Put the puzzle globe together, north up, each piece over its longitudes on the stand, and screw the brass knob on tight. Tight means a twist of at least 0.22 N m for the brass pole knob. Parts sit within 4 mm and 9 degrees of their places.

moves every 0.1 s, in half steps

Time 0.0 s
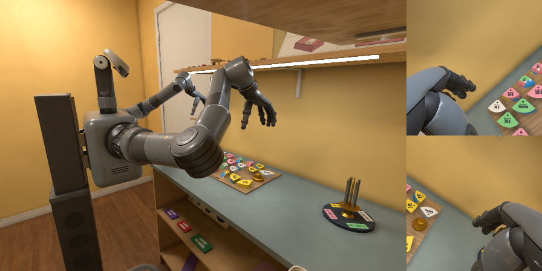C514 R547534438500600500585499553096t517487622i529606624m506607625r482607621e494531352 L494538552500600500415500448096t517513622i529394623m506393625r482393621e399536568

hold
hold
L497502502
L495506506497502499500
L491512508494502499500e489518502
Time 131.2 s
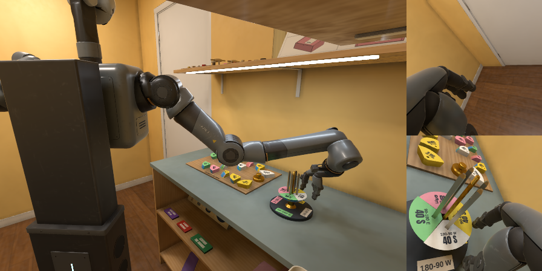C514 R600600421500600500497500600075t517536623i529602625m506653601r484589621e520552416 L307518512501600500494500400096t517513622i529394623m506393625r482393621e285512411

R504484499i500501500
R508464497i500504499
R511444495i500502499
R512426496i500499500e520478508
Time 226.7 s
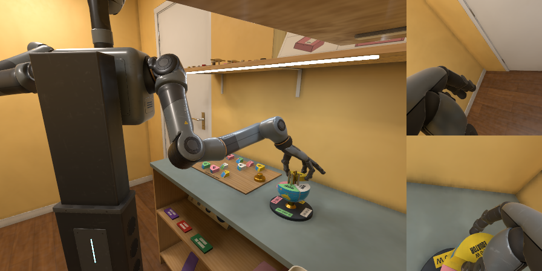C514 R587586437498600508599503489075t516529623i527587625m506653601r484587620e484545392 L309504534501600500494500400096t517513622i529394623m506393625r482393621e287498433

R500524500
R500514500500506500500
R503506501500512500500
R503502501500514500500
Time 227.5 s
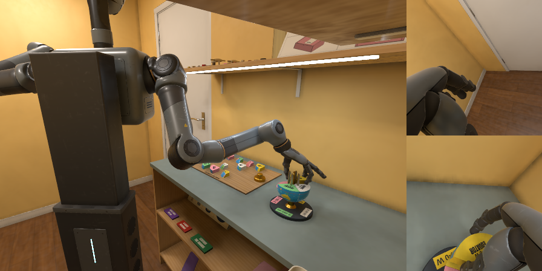C514 R588588437500600509598502478077t517528625i527589625m506653601r484588622e483547396 L309504534501600500494500400096t517513622i529394623m506393625r482393621e287498433

Rt502507499i500499500
Rt502507497i500496500r500501499
hold
R503502501
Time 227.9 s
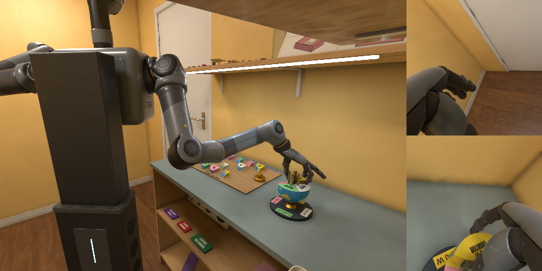C514 R587589437500600509598502478075t518529624i527589625m506653601r484589621e483548396 L309504534501600500494500400096t517513622i529394623m506393625r482393621e287498433

R503500501t499500498r500498499
R503498501t498500498i500496501r500497499
Rt497501498i500495501r500496499
Rt498503499i500495501r500496500
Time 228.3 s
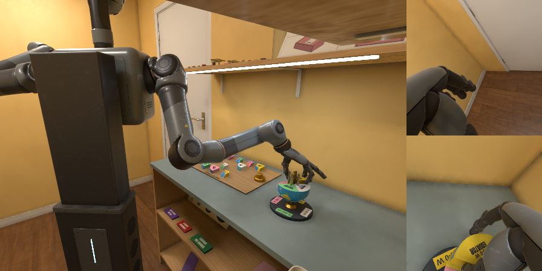C514 R588589437500600509598502478076t515527623i527587625m506653601r484587620e483547396 L309504534501600500494500400096t517513622i529394623m506393625r482393621e287498433

Rt500505500i500496500r500497501
Rt502498500i501505500r499506501
Rt505494500i501509500r499515499
Rt507491499i501510499r498516498
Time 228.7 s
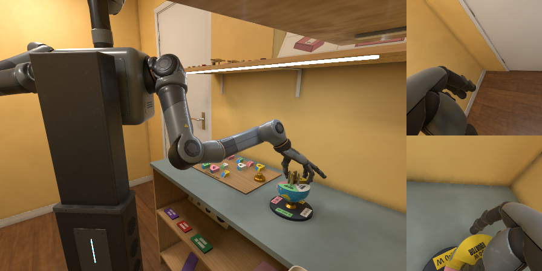C514 R588588437500600509598502478083t518523623i528593625m506653601r483596621e483547396 L309504534501600500494500400096t517513622i529394623m506393625r482393621e287498433

Rt503494500i501508499r499514498
Rt499499500i500503500r500502500
Rt497502501r500496501
Rt497502501i500498500
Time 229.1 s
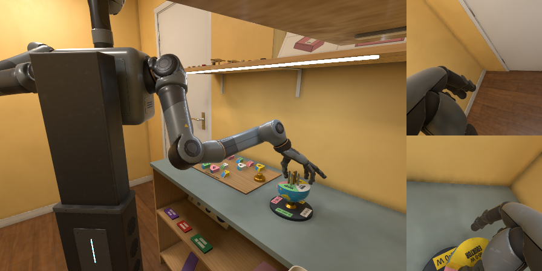C514 R588588437500600509598502478088t518521623i528598625m506653601r483601620e483547396 L309504534501600500494500400096t517513622i529394623m506393625r482393621e287498433

Rr500496501
Rt499501500
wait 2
R500492500
R500480500
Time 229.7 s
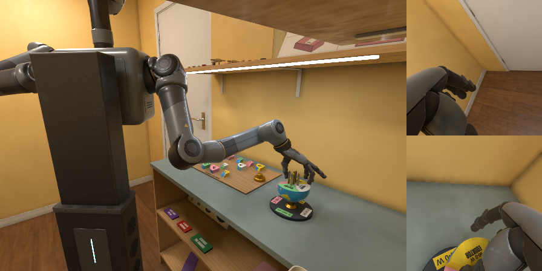C514 R588588437500600509598502478086t517522623i528596625m506653601r483598621e484547396 L309504534501600500494500400096t517513622i529394623m506393625r482393621e287498433

R500460500e511490488
R498444501500498500500
R491438508498492501500
R482438520498482501500
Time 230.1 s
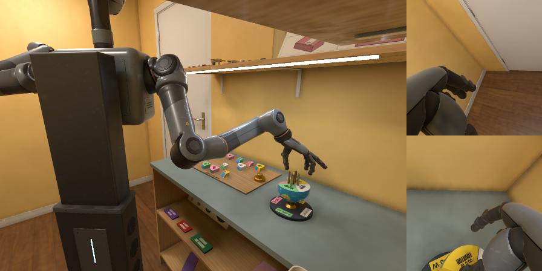C514 R587577437499600508598502481086t517522623i528596625m506653601r483598621e486545393 L309504534501600500494500400096t517513622i529394623m506393625r482393621e287498433

R465452541498466501500
R449470560499450503500
R436486576499436503500
R425500585498426501500e493474468
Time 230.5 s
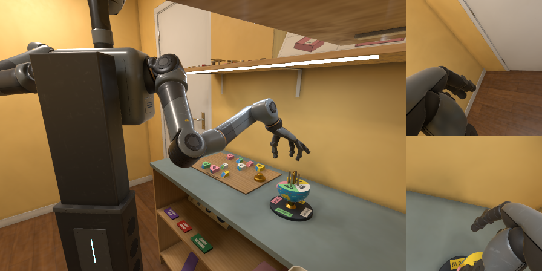C514 R576569450496600506599503517086t517522623i528596625m506653601r483598621e485541388 L309504534501600500494500400096t517513622i529394623m506393625r482393621e286498433

R423512589498422501500
R421522591499422503500
R421536591501424502500
R421548591501424502500
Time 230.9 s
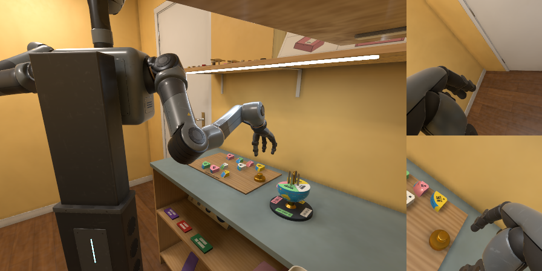C514 R559574469493600501573504568086t517522623i528596625m506653601r483598621e487537384 L309504534501600500494500400096t517513622i529394623m506393625r482393621e287498433

R423554592498424501500
R424556591500424500500
R423558589500424500500
R422558588500424500500
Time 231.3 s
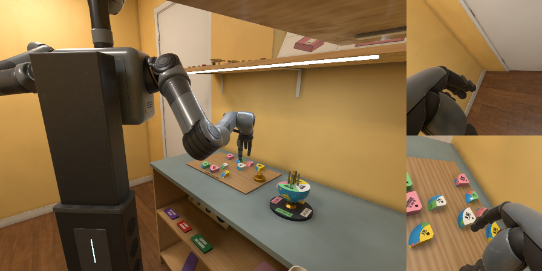C514 R542586489494600496523506597086t517522623i528596625m506653601r483598621e498535388 L309504534501600500494500400096t517513622i529394623m506393625r482393621e287498433

R422558588500426500500
R425556588500428500500
R432550578500434500500
R445542565500444500500
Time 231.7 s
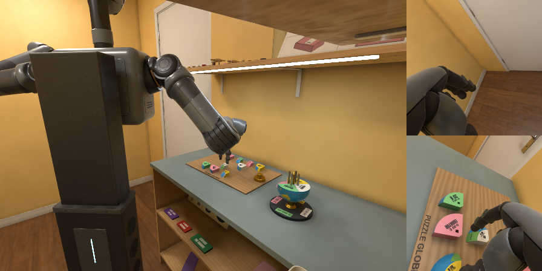C514 R525598507498600492470507595086t517522623i528596625m506653601r483598621e512537403 L309504534501600500494500400096t517513622i529394623m506393625r482393621e287498433

R461530546502460499500
R476518529502476499500
R489508512
R497502502501498502500
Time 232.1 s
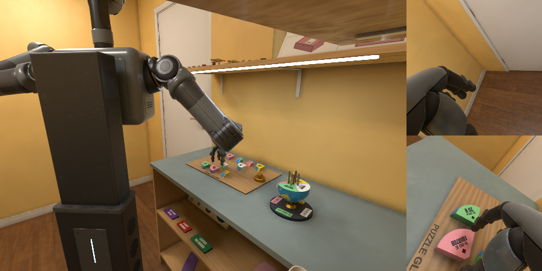C514 R519602514500600492450507586086t517522623i528596625m506653601r483598621e516538412 L309504534501600500494500400096t517513622i529394623m506393625r482393621e287498433

hold
R500498500500500500500
R500500500
R491506501
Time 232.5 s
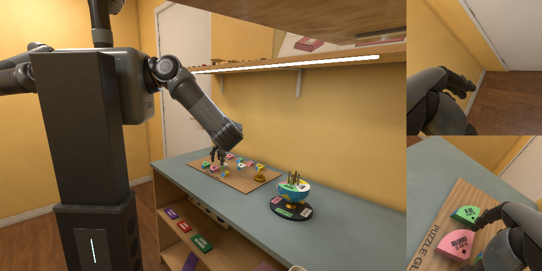C514 R519602514500600493450506586086t517522623i528596625m506653601r483598621e516538412 L309504534501600500494500400096t517513622i529394623m506393625r482393621e287498433

R482512502
R475520503
R472528502e481518501
R478532500
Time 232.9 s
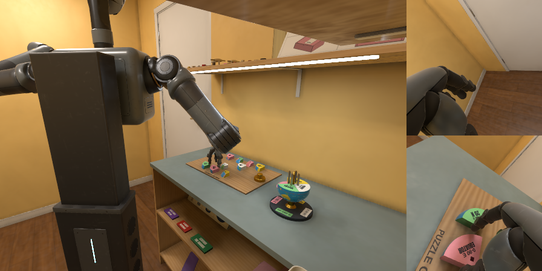C514 R514607514500600493450506586086t517522623i528596625m506653601r483598621e513541413 L309504534501600500494500400096t517513622i529394623m506393625r482393621e287498433

R490530500
R497524499
R500516500
hold
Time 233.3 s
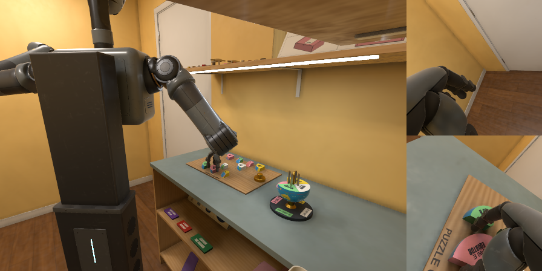C514 R513612514500600493450506586086t517522623i528596625m506653601r483598621e512542413 L309504534501600500494500400096t517513622i529394623m506393625r482393621e287498433

hold
hold
Rt500507500i499493500r501490500
hold
Rt500506500i499493500
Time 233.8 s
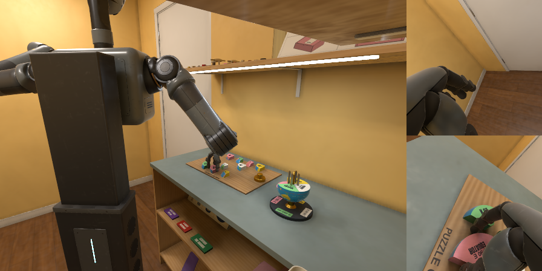C514 R513612514500600493450506586079t517526624i528591625m506653601r484590621e512542413 L309504534501600500494500400096t517513622i529394623m506393625r482393621e287498433

hold
Rt500504500i500496500
Rt500505500i499494500r500498500
Rt500506499i499493500
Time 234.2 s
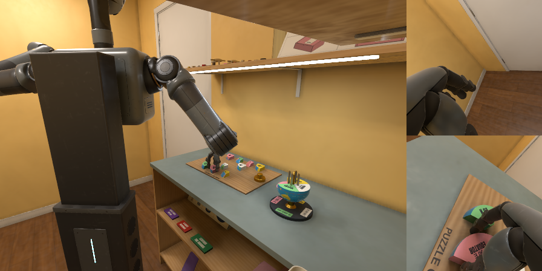C514 R513612514500600493450506586076t517528624i527588625m506653601r484588621e512542413 L309504534501600500494500400096t517513622i529394623m506393625r482393621e287498433

Ri499492500r500498501
Ri499492500r500498501
hold
hold
R500494500
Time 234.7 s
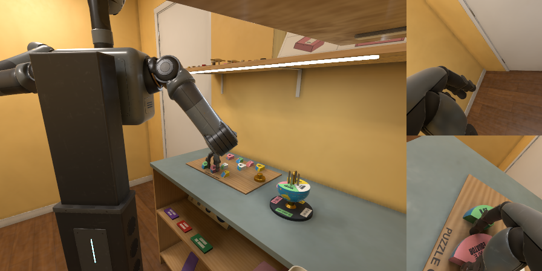C514 R513612514500600493450506586076t516528624i527587625m506653601r484587622e512542413 L309504534501600500494500400096t517513622i529394623m506393625r482393621e287498433

R502486499
R503474498
R505462494500502500500
R516452477500506500500
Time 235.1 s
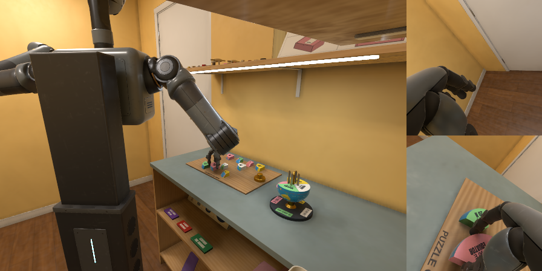C514 R513607514500600493451506587076t516528624i527587625m506653601r484587622e513541412 L309504534501600500494500400096t517513622i529394623m506393625r482393621e287498433

R530444460500510500500
R547442438500514500500
R562444421500518500500
R569444409498522501500e477460424
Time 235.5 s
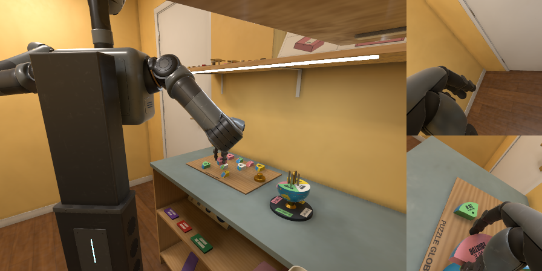C514 R524594501500600493460506591076t516528624i527587625m506653601r484587622e513533398 L309504534501600500494500400096t517513622i529394623m506393625r482393621e287498433

R571444405498524501500
R573444406500524500500
R573444406500522500500
R573444406498522501500e464476455
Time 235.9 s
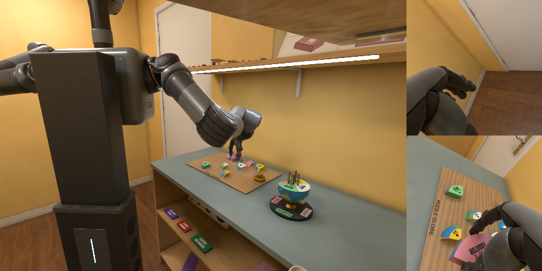C514 R539582480498600494477506597076t516528624i527587625m506653601r484587622e506524383 L309504534501600500494500400096t517513622i529394623m506393625r482393621e287498433

R575446405498524501500e454504471
R575454405498524501500e453524489
R576462402497524499500e461528500
R579476399497524499500e473522504
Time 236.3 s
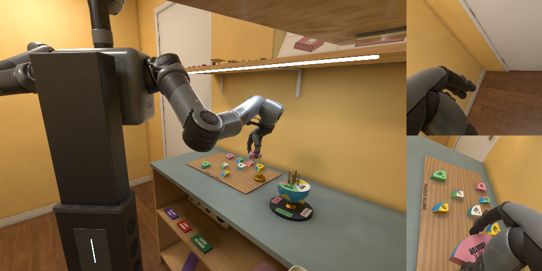C514 R556571459496600494495506600076t516528624i527587625m506653601r484587622e496527379 L309504534501600500494500400096t517513622i529394623m506393625r482393621e287498433

R581490398500524500500
R575500405500524500500
R566504413498522501500
R551506436498516501500
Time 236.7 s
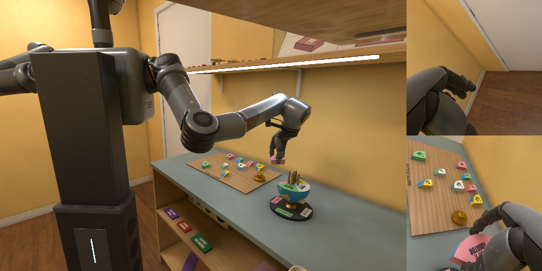C514 R572570437495600495513506599076t516528624i527587625m506653601r484587622e495526378 L309504534501600500494500400096t517513622i529394623m506393625r482393621e287498433

R532508458499510498500
R516506481
R505504494
hold
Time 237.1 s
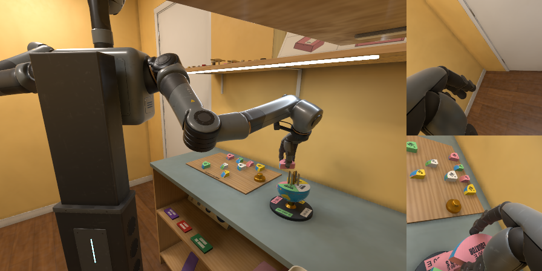C514 R577571432495600495517506598076t516528624i527587625m506653601r484587622e496526379 L309504534501600500494500400096t517513622i529394623m506393625r482393621e287498433

R500502500
hold
hold
R497504502
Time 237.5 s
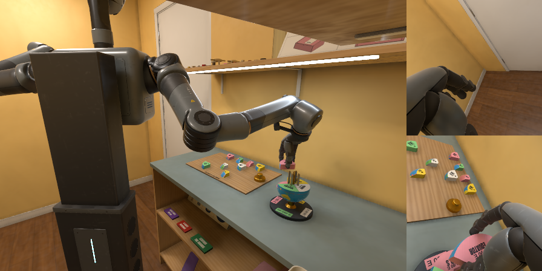C514 R577571432495600495517506598076t516528624i527587625m506653601r484587622e496526379 L309504534501600500494500400096t517513622i529394623m506393625r482393621e287498433

R495508503
R495510503
R497512502501500497500
R498512501
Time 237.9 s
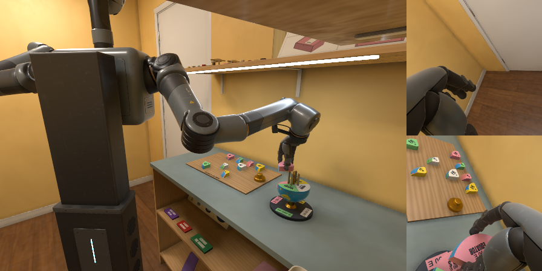C514 R576574432496600495517506598076t516528624i527587625m506653601r484587622e495527379 L309504534501600500494500400096t517513622i529394623m506393625r482393621e287498433

R498512501
R500516500
R500522500
R500536500500502500500
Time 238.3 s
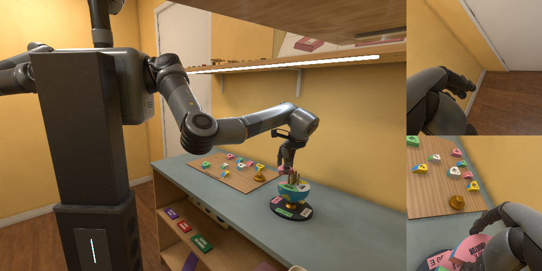C514 R576578432496600495517506598076t516528624i527586625m506653601r484587622e494528379 L309504534501600500494500400096t517513622i529394623m506393625r482393621e287498433

R500546500
R500544500
R500536500
R500524500
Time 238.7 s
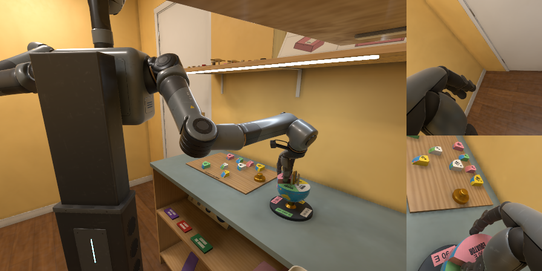C514 R576587432496600495518506598076t516527624i527586625m506653601r484587622e493531381 L309504534501600500494500400096t517513622i529394623m506393625r482393621e287498433

R500512500
hold
hold
hold
Rt501488500i501508500r499512499
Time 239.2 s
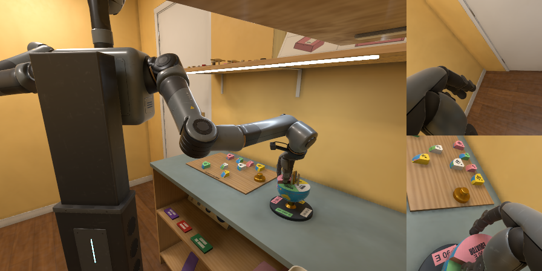C514 R576588432496600495518506598076t516527624i527586625m506653601r484587622e493532382 L309504534501600500494500400096t517513622i529394623m506393625r482393621e287498433

Rt502481498i501510499r498516498
Rt503482498i501512499r498516498
Rt500495499r499507499
Rt499506501i500502501r500498501
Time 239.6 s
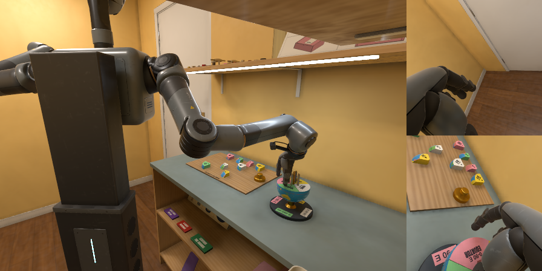C514 R576588432496600495518506598096t518512623i528599624m506653601r482604620e493532382 L309504534501600500494500400096t517513622i529394623m506393625r482393621e287498433

Rt498510501i500498501r500495501
Rt499508501r500495501
hold
hold
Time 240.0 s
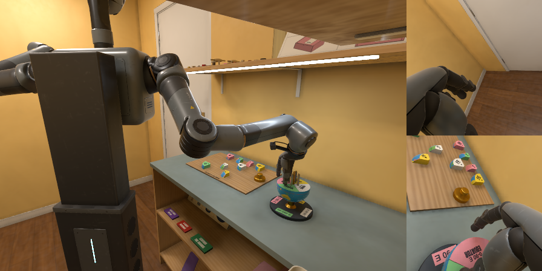C514 R576588432496600495518506598088t517521624i528597625m506653601r483598621e493532382 L309504534501600500494500400096t517513622i529394623m506393625r482393621e287498433

R500490500
R500478500
R500460500
R499446503
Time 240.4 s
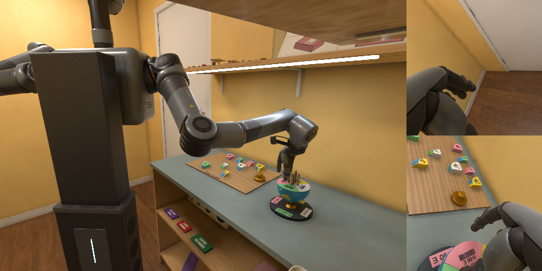C514 R576582432496600495518506598087t517521624i528597625m506653601r483598621e494530381 L309504534501600500494500400096t517513622i529394623m506393625r482393621e287498433

R497438514501498502500
R495436528502494503500
R490450556503488505500
R486470582505482507500
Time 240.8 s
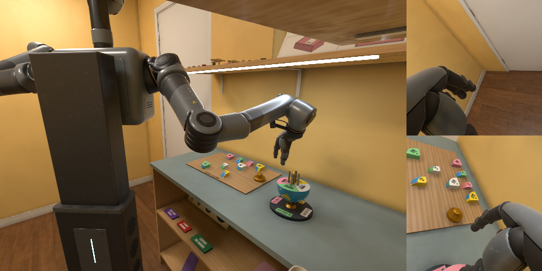C514 R574570441494600497511504599087t517521624i528597625m506653601r483598621e497527380 L309504534501600500494500400096t517513622i529394623m506393625r482393621e287498433

R483488606506476508500
R482504619505474511500
R479520621505474511500
R479532621504474509500
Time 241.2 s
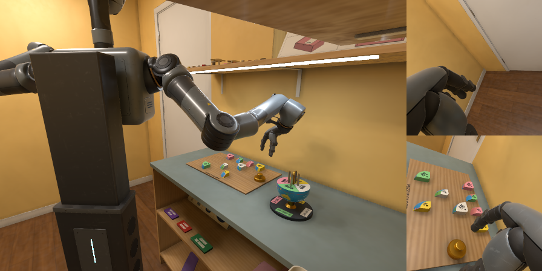C514 R569572467487599498491501600087t517521624i528597625m506653601r483598621e509529390 L309504534501600500494500400096t517513622i529394623m506393625r482393621e287498433

R480546616504476509500
R481558613504476509500
R481566610504476509500
R483566609504478509500
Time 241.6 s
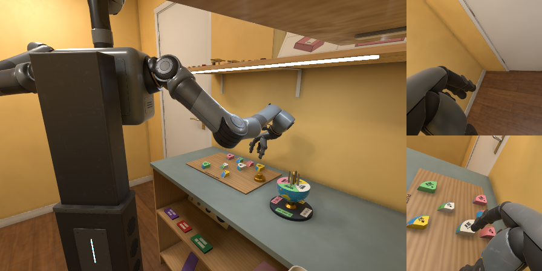C514 R565585492479598497473497596087t517521624i528597625m506653601r483598621e519534409 L309504534501600500494500400096t517513622i529394623m506393625r482393621e287498433

R481568610504478509500
R482566607503478508500
R484558596502480506500
R486548582502482506500
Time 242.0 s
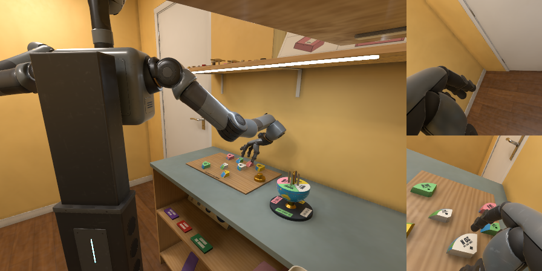C514 R561599515473596494458494590087t517521624i528597625m506653601r483598621e524536435 L309504534501600500494500400096t517513622i529394623m506393625r482393621e287498433

R491534557502488503500
R494520533501494502500
R496510512
R499502503
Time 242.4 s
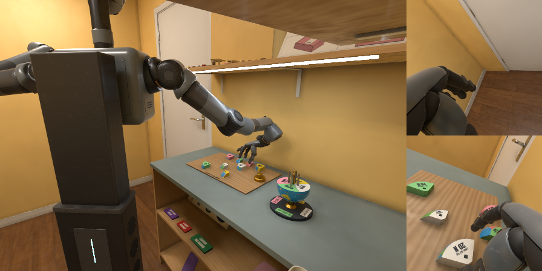C514 R559603521472596493454492588087t517521624i528597625m506653601r483598621e524534449 L309504534501600500494500400096t517513622i529394623m506393625r482393621e287498433

R500500500500500500500
hold
R500500500
Ri499495500r500497500
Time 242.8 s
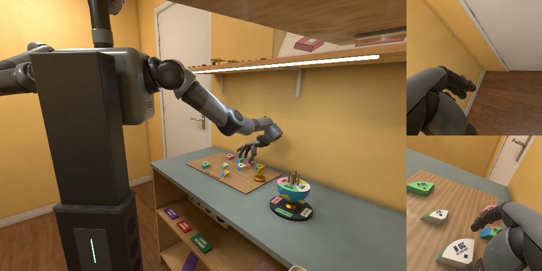C514 R559603521472596493454492588087t517521624i528596625m506653601r483598621e524534449 L309504534501600500494500400096t517513622i529394623m506393625r482393621e287498433

hold
Ri500495500
hold
hold
Ri500499500
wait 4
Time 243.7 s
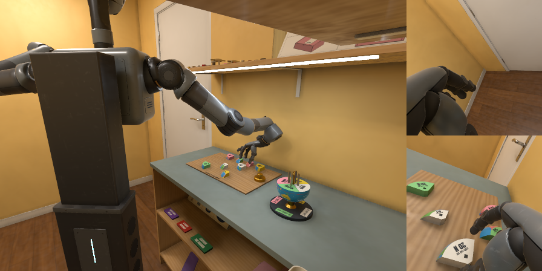C514 R559603521472596493454492588084t517521624i528590625m506653601r483596621e524534449 L309504534501600500494500400096t517513622i529394623m506393625r482393621e287498433

R491506501
R481514501
R471522500
R470528502
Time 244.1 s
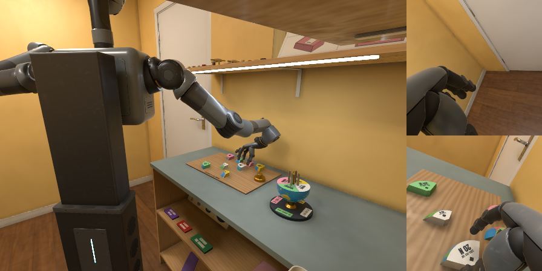C514 R556605522472596493454492588084t517521624i528590625m506653601r483596621e522537447 L309504534501600500494500400096t517513622i529394623m506393625r482393621e287498433

R478532500
R493530500
R498524501
R500516500
